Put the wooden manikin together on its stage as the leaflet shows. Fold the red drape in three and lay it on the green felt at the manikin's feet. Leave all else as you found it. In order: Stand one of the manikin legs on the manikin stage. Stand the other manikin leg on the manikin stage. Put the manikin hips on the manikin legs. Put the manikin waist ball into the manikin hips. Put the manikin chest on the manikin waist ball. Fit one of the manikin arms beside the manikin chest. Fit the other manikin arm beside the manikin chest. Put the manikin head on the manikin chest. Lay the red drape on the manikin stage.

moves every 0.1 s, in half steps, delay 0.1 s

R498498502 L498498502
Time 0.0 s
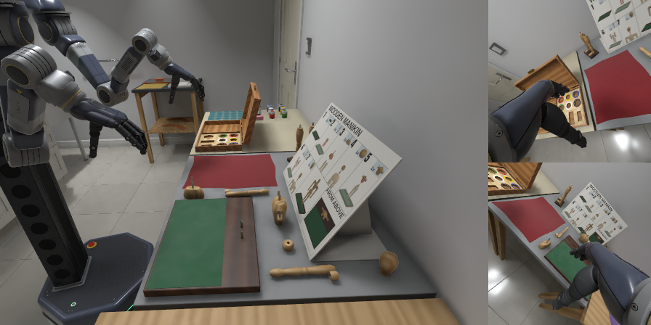C527 R419567401500600501596500528096t515488623i521606624m504606625r487607622l472604602e348570415 L443561503500600500404500471096t515512623i521394624m504394625r487393622l472396602e362557524

R498492502 L498492502
R496480500e500482498 L496480502e502482500
R496466500e500466502 L496466500e498466500
R496460502e498458504 L496460500e498458500
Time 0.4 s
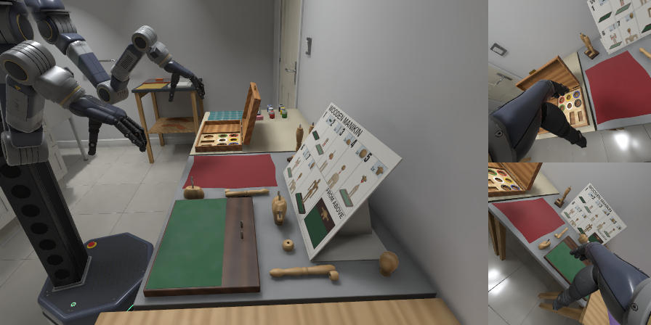C527 R419563401500600501596500528096t515488623i521606624m504606625r487607622l472604602e349567415 L443556503500600500404500471096t515512623i521394624m504394625r487393622l472396602e362553524

R496466502e498466504 L496468502e498466500
R498482502e500482502 L498482502e500482500
hold
hold
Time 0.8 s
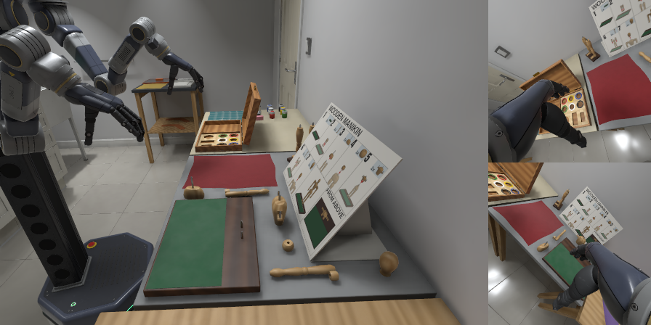C527 R419559401500600501596500528096t515488623i521606624m504606625r487607622l472604602e348562416 L443552503500600500404500471096t515512623i521394624m504394625r487393622l472396602e362548524

hold
hold
hold
B502498498
B508492493
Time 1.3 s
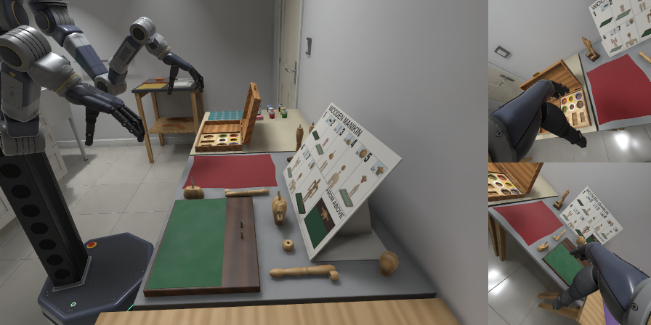C527 R419559401500600501596500528096t515488623i521606624m504606625r487607622l472604602e349562415 L443552503500600500404500472096t515512623i521394624m504394625r487393622l472396602e363548523

B515485487
R504502496 B521479482
B526473476
B531468471
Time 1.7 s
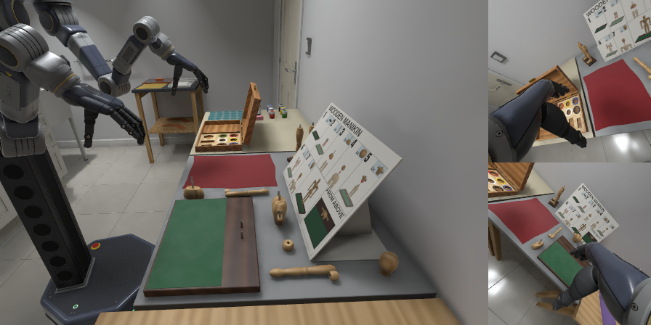C527 R424558392500600500597500524096t515488623i521606624m504606625r487607622l472604602e356562407 L452552493500600500403500476096t515512623i521394624m504394625r487393622l472396602e375548515

B536463467
B540459464
B543455461
B545453459
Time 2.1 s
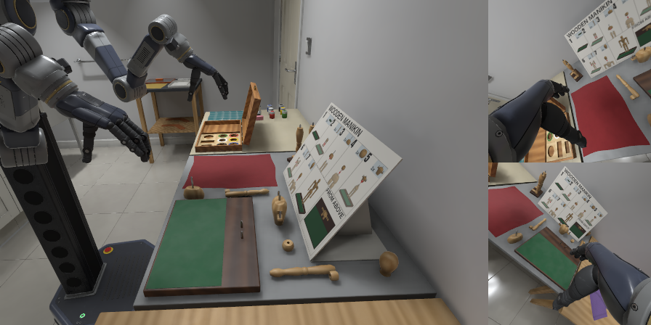C527 R435559369500600501599500514096t515488623i521606624m504606625r487607622l472604602e369562390 L473552466500600500401500486096t515512623i521394624m504394625r487393622l472396602e400548495

B546451457
B547450456
B547450457
B546452458
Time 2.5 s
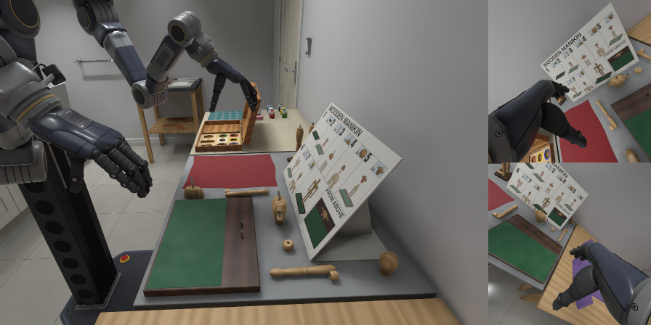C527 R444559338500600501600500501096t515488623i521606624m504606625r487607622l472604602e382562368 L495552429500600500400500499096t515512623i521394624m504394625r487393622l472396602e427548468

B544454459
B542457462
B538460465
B534465469
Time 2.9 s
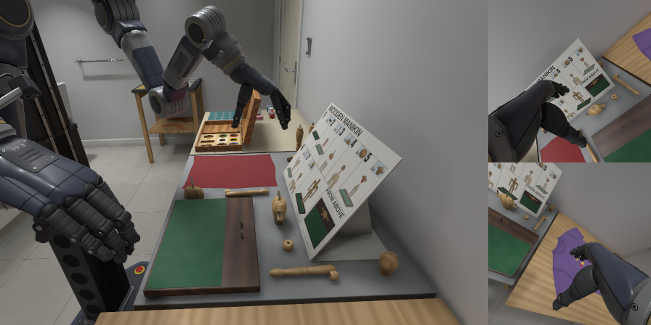C527 R450559309500600501599500489096t515488623i521606624m504606625r487607622l472604602e391562347 L511552393500600500401500511096t515512623i521394624m504394625r487393622l472396602e447548441

B529470473
B524476478
B518482484
B512488490
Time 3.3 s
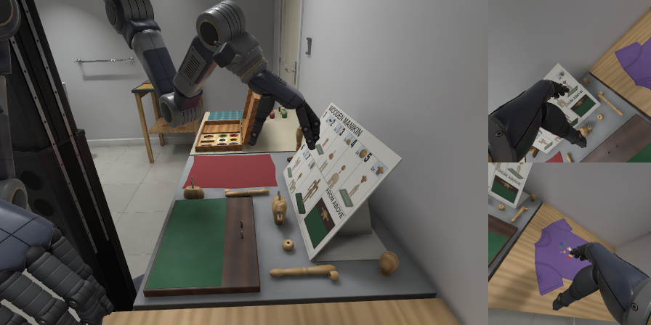C527 R451559290500600501598500481096t515488623i521606624m504606625r487607622l472604602e395562335 L519552369500600501402500519096t515512623i521394624m504394625r487393622l472396602e457549424

B505494495
L497498506
hold
hold
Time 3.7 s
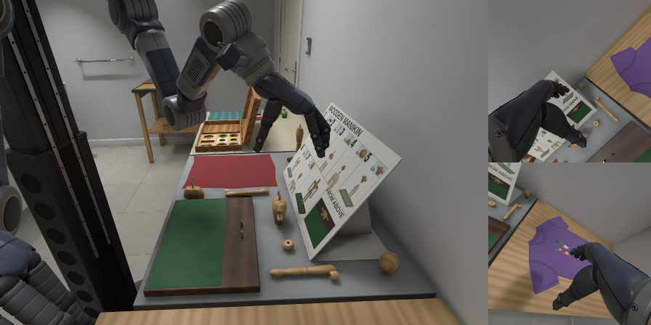C527 R450559287500600501598500480096t515488623i521606624m504606625r487607622l472604602e395562333 L519552365500600500402500520096t515512623i521394624m504394625r487393622l472396602e458549422

hold
hold
hold
hold
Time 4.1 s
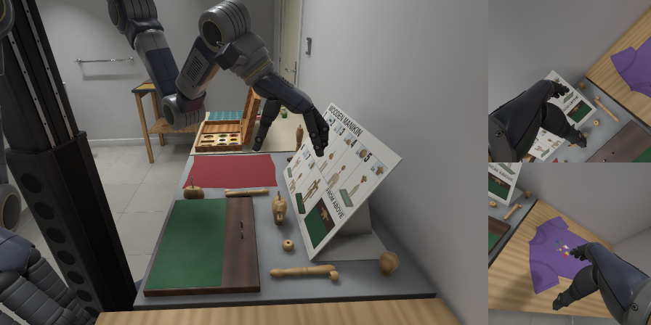C527 R451559287500600501598500480096t515488623i521606624m504606625r487607622l472604602e395562333 L520552365500600500402500520096t515512623i521394624m504394625r487393622l472396602e458548422

hold
hold
hold
hold
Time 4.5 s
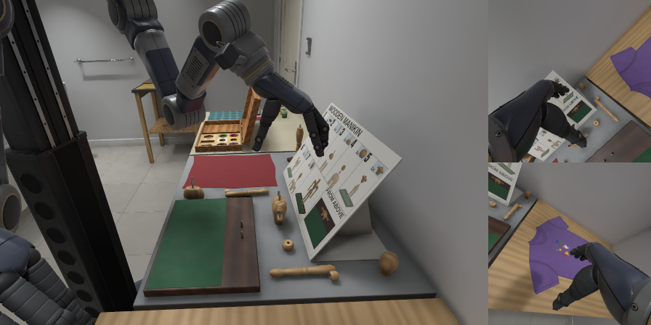C527 R451559287500600501598500480096t515488623i521606624m504606625r487607622l472604602e395562333 L519552365500600500402500520096t515512623i521394624m504394625r487393622l472396602e458549422

Li501500500r500516501l500505502
Li502500500m501500500r500543492l502529507
Lm502500500r502563465l506558492
Li502500500r503549448l507559464
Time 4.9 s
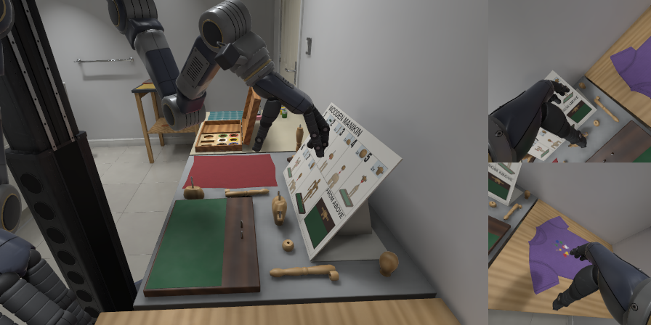C527 R451559287500600501598500480096t515488623i521606624m504606625r487607622l472604602e395562333 L519552365500600500402500520096t515512623i523395624m505394625r488437613l473426609e458548422

Lr502524457l505535455
Lr501504479l501509465
hold
Lr500500498
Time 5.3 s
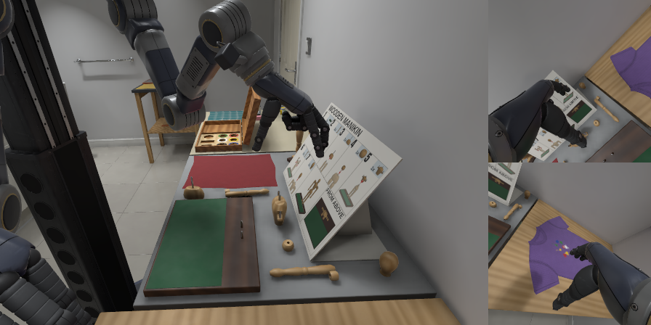C527 R451559287500600501598500480096t515488623i521606624m504606625r487607622l472604602e395562333 L519552365500600500402500520096t515512623i524395624m506394625r490461570l478462562e458548422

Lr500499496l501499498
Ri501500500m501500500r500484501l500495502 Lr500500498
Ri502500500r500456492l502471507 Lr500500498
Rm502500500r502437465l506442491 Lr500500499
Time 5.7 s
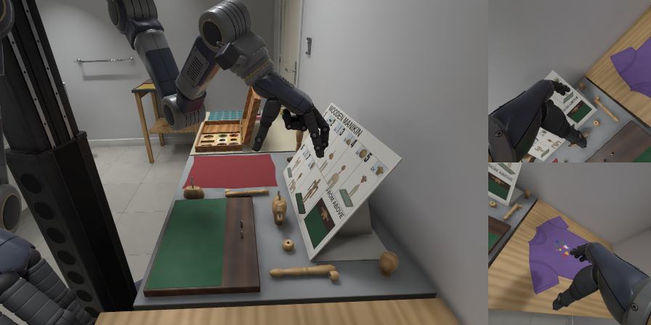C527 R451559287500600501598500480096t515488623i522605624m505606625r487588622l472596606e395562333 L519552365500600500402500520096t515512623i524395624m506394625r490460567l479461560e458548422

Ri502500500r503451448l507441464
Rr502477457l505466455
Rl501492467
Rl500501486
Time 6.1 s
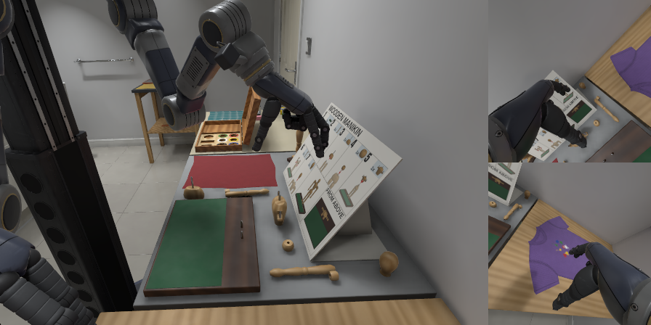C527 R451559287500600501598500480096t515488623i524605624m506606625r490539571l478539565e395562333 L519552365500600500402500520096t515512623i524395624m506394625r490460566l479461560e458548422

Rt500502501i500496501m500498500r500501495l501500494 Lt500498501i500504501m500502500
R507494509502494496500t500510501i500486501m500489500 L489498513500502500500t500490501i500514501m500511500
R520488520503486490500t500511501i500486501m500488500 L480496526t500489501i500514501m500512500
R537484537504476480500t500513501i500489500m500488500 L468494549500506500500t500487501i500511500m500512500
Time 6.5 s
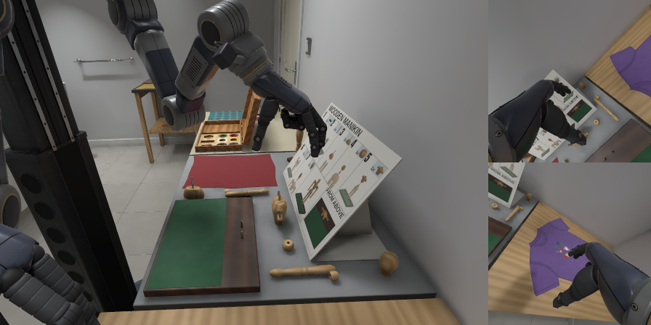C527 R453558289503600502599497485084t515496624i524593626m506597625r490540566l479539560e395562332 L517552367500600500402500521084t515504624i524407626m506403625r490460566l479461560e457550423

R553484554508466471500t500512500i500490500m500488500 L456492574500508500500t500488500i500510500m500512500
R558490567509460465500t500513500i500489500m500488500 L458494592500510500500t500487500i500511500m500512500
R556498574509458459500t500512500i500491500m500488500 L466496601500510500500t500488500i500511500m500512500
R549506576510462455500t500507500i500498500m500497500 L479498604500510502500t500489500i500505500m500511500
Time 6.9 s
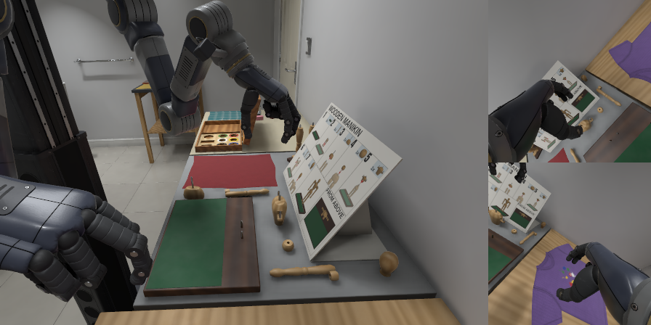C527 R466556302526596512595472512056t515511624i524581626m506583625r490540566l479539559e398564339 L509551386501600500404500528056t515489624i524419626m506417625r490460566l479461560e451557434

R541514579510468453500t499500500i500499500m500499500 L487498605500510502500t500494500i500502500m500503500r500500499l500500499
R529524582510474451500t500502500i500497500m500497500 L493500607500510500500t500501500i500502500m500501500l500501500
R517536581510478451500t501514498i499491499m500491498r500500498l500500498 L499502608500510500500t500501500i500501500m500501500
R500552572506486455500t500502500i500499500m500499500r501500500l500500501e521486611 L507504608502510500500t500488498i499507499m500508498r500499499l500500499
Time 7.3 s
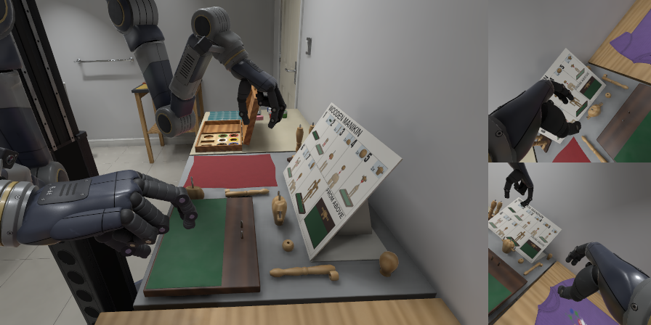C527 R474560320555579528575439527047t515516624i524577626m506579625r490540566l479539559e403565361 L508551408500600499406500535049t515486625i524422626m506421625r490460566l479461560e445561444

R487562559505494461500m500501500r500500501l500500501 L513504607502510500500t500499500i500502500m500502500r500500501l500499500
R483556542504498474500r500500501l500500501 L517506605500510500500t500493499i500505499m500503499r500499500
R488540521501500486500e498492528 L521510603500510500500t500503501i500499500m500498501r500500501l500500501
R493522507499500494500e491498509 L525512600500510500500i500499500
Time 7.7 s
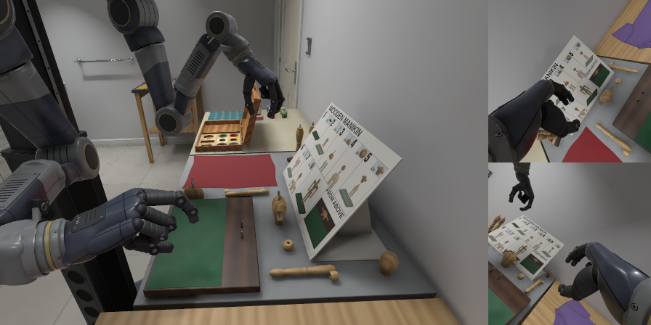C527 R472571330570565531559424526049t515515625i524579626m506579625r490540566l479539560e405561377 L511553432500600500409501542038t515479624i524427625m506426625r490459566l479460559e444563449

L528512598500510500500
R498500500 L532516598502510500500
L536518597502510500500
L542522593500510500500
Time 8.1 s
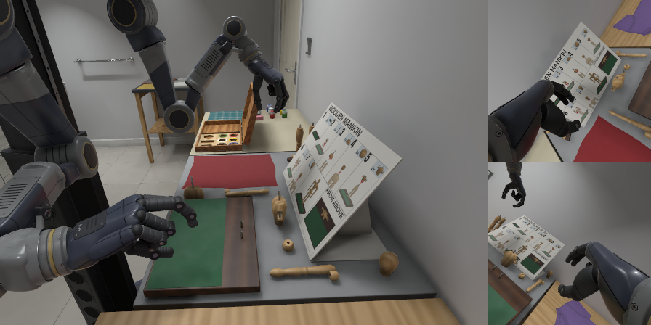C527 R472572330570564531559423526049t515515625i524579626m506579625r490540566l479539560e405561377 L519556453500600500413500550042t515481625i524425625m506425625r490460566l478461560e449561453

L546524590500510500500
L551528586502510500500
L555532582502510500500
L560538573502510498500
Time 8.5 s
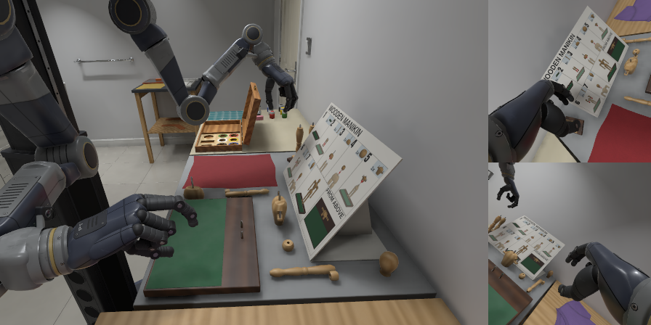C527 R472572330570564531559423526049t515515625i524579626m506579625r490540566l479539560e405561377 L530563472499600500417500556042t515481625i524425625m506425625r490460566l478461560e459557459

L566542565500510498500
L569546554500508498500
L568548542502508498500
L554538526502508498500
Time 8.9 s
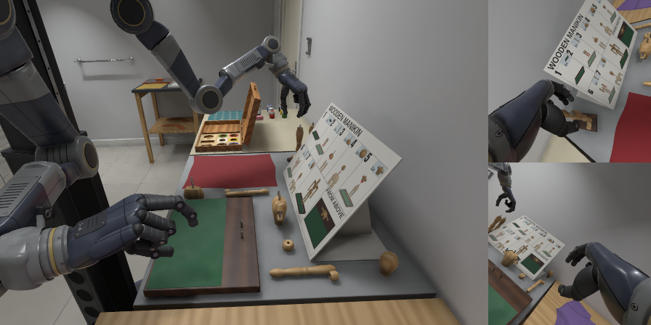C527 R472572330570564531559423526049t515515625i524579626m506579625r490540566l479539560e405561377 L545573485500600499422500562042t515481625i524425625m506425625r490460566l478461560e469550466

L535524513
L516512505
L502502500502500500500
hold
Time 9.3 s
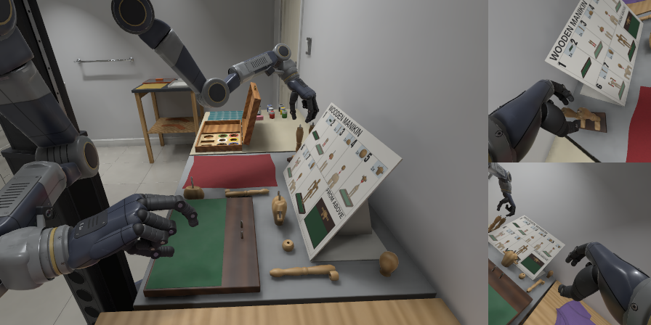C527 R472572330570564531559423526049t515515625i524579626m506579625r490540566l479539560e405561377 L550577487500600499423500564042t515481625i524425625m506425625r490460566l478461560e472548468

L498498498
hold
hold
R498500498
R496500496 L496498498
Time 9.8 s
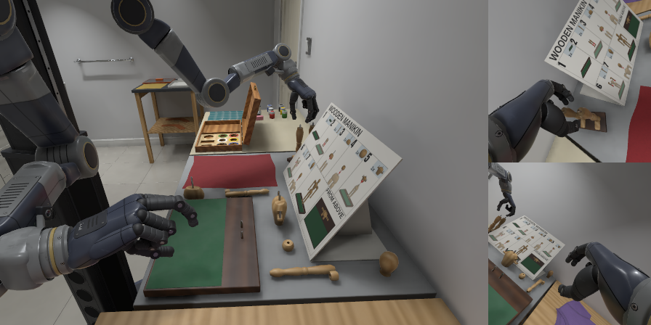C527 R472572330570564531559423526049t515515625i524579626m506579625r490540566l479539560e405561377 L550577487500600500423500564042t515481625i524425625m506425625r490460566l478461560e472548468

hold
hold
hold
L498510496
L498524494
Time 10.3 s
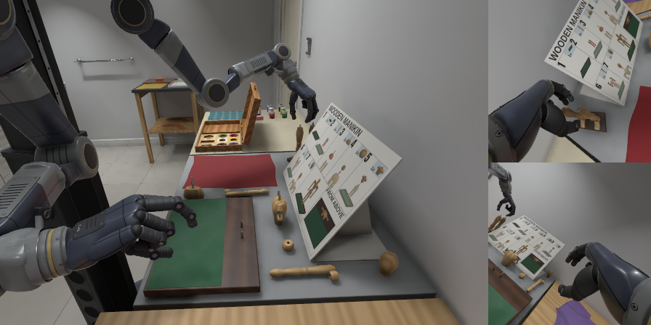C527 R472572330570564531559423526049t515515625i524579626m506579625r490540566l479539560e405561376 L550577487500600500423500564042t515481625i524425625m506425625r490460566l478461560e471548468

L496536494
L496540496502500498500
L498536498
L498524498
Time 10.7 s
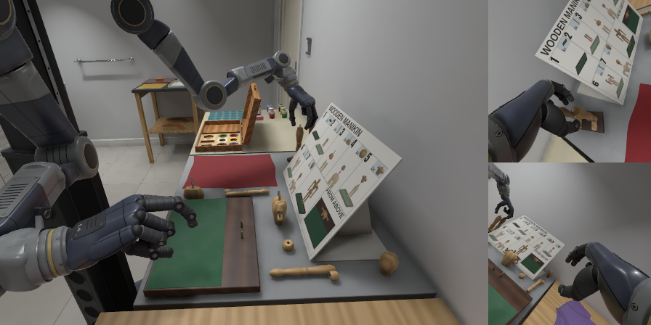C527 R472572330570564531559423526049t515515625i524579626m506579625r490540566l479539560e405561376 L550585486500600500423500564042t515481625i524425625m506425625r490460566l478461560e469550466

L498512500
hold
hold
hold
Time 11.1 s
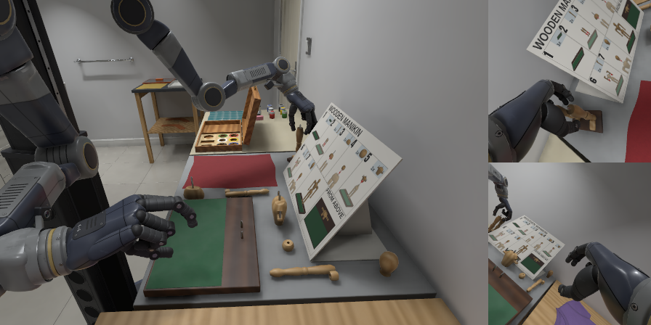C527 R472572330570564531559423526049t515515625i524579626m506579625r490540566l479539560e405561376 L550588486501600500423500564042t515481625i524425625m506425625r490460566l478461560e468551466

Lt500494500i500505500m500505500
hold
Lt500494500i500505500m500505500
Lt500495500i500505500m500505500
Lt500495500i500505500m500505500
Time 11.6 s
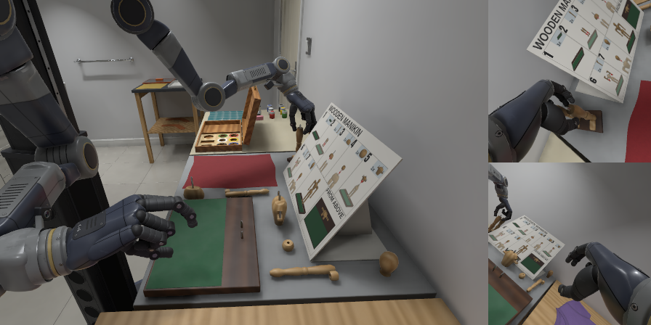C527 R472572330570564531559423526049t515515625i524579626m506579625r490540566l479539560e405561376 L550588486500600500423500564029t515475625i524431625m506430625r490460566l478461560e468551466

Lt500495500i500505500m500505500
Lt500495500i500505500m500505500
Lt500500499i500501500m501505500
Lm501505500
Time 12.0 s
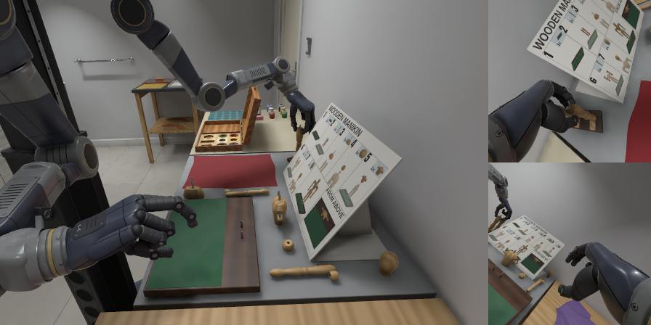C527 R472572330570564531559423526049t515515625i524579626m506579625r490540566l479539560e405561376 L550588486501600500423500564021t515471625i524435626m506437625r490460566l478461560e468551466

L498498498i500499500m500505500
Lt500495499i500503499m500500499
Lt501490498i500505499m500501499r500500498l501500498
Li500504499m500500499r500500497
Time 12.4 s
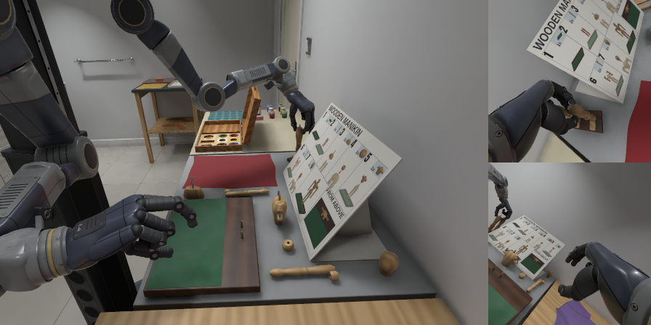C527 R472572330570564531559423526049t515515625i524579626m506579625r490540566l479539560e405561376 L550588486500600500423500564019t515471624i524435625m506439625r490460566l479461559e468551466

Lt501493499i499504499l501500497
L498492500t501493499i499506499m500502499r500500497
L498482500t501492498m500503498r500500497l500500497
L496462496i499507498r500500497
